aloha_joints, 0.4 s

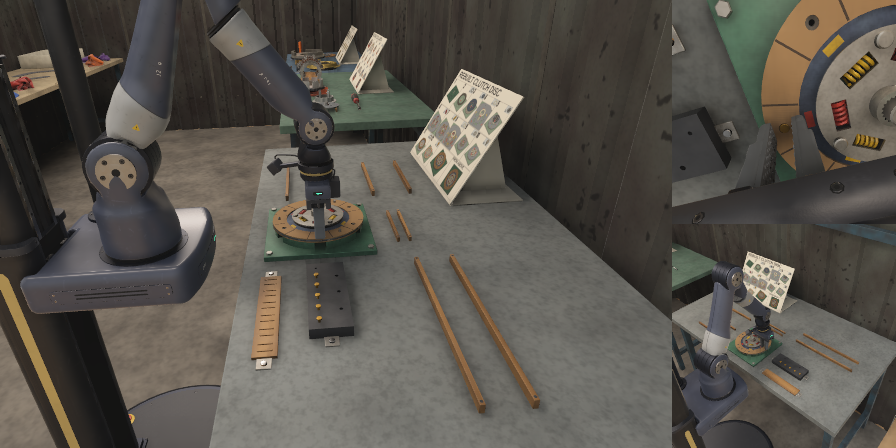R joints -5 31 111 0 37 5, 406 33 52, 0 0 -100, 0 100 0, 17. Torso joints 538. Base. Camera 386 -814 498, 6 89 -46, 100 -8 -3
[-0.092, 0.547, 1.936, 0.004, 0.653, 0.092, 0.16, 0.538, 0.000, 0.000, 0.000]

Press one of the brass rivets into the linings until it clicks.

[-0.093, 0.544, 1.934, 0.004, 0.659, 0.093, 0.12, 0.538, 0.000, 0.000, 0.000]
